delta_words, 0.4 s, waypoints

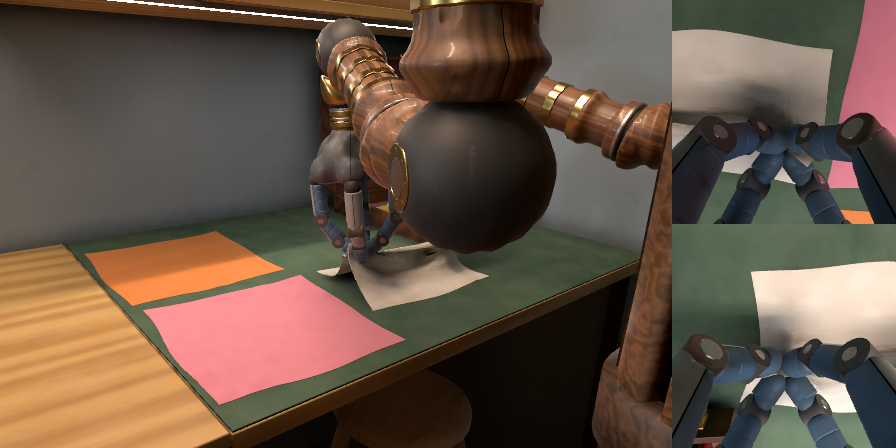R 196 277 873, -2 100 -9, -99 0 13, 10, tips 0 -16 176, 12 -1 174, -1 14 175, -12 1 174. L 47 258 765, 12 99 3, -12 4 -99, 5, tips 0 13 176, 10 1 174, 1 -11 174, -12 -2 175. Base. Camera 324, 1 28 96, 100 -3 0

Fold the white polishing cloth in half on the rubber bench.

R left 2 up 1 near 2 tipleft 1 close 10t500503498i498501498m500494496r503499499 L up 2 tipaway 0 close 5t500496498i497499499m499503498r506501497 B499501500
